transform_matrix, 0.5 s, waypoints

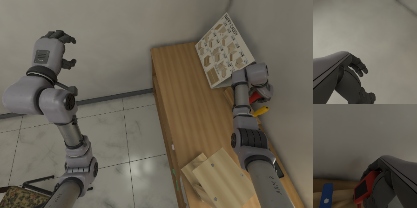R 579 -548 955, 7 -5 -100, -29 -96 3, 34, tips -4 20 122, 22 65 125, 5 74 127, -13 76 122, -32 64 110. L 581 294 1267, 74 4 -68, -68 9 -73, 50, tips 15 -14 124, 23 -79 126, 5 -79 125, -14 -80 122, -35 -80 109. Base. Head 0 66. Camera 219 0 1625, 41 0 -91, 0 -100 0
right matrix: 0.954 -0.291 0.068 0.579 -0.288 -0.956 -0.050 -0.548 0.079 0.028 -0.996 0.955; gripper: 0.034; thumb: -0.004 0.020 0.122; index: 0.022 0.065 0.125; middle: 0.005 0.074 0.127; ring: -0.013 0.076 0.122; little: -0.032 0.064 0.110
left matrix: -0.032 -0.675 0.737 0.581 -0.995 0.091 0.040 0.294 -0.094 -0.732 -0.675 1.267; gripper: 0.050; thumb: 0.015 -0.014 0.124; index: 0.023 -0.079 0.126; middle: 0.005 -0.079 0.125; ring: -0.014 -0.080 0.122; little: -0.035 -0.080 0.109
base: 0.000 0.000 0.000
head: 0.000 1.150

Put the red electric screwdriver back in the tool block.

right matrix: 0.955 -0.291 0.066 0.579 -0.288 -0.956 -0.050 -0.548 0.078 0.029 -0.997 0.955; gripper: 0.038; thumb: -0.004 0.018 0.122; index: 0.022 0.067 0.125; middle: 0.005 0.077 0.127; ring: -0.013 0.078 0.122; little: -0.032 0.066 0.110
left gripper: 0.049; thumb: 0.015 -0.015 0.124; index: 0.023 -0.078 0.126; middle: 0.005 -0.080 0.125
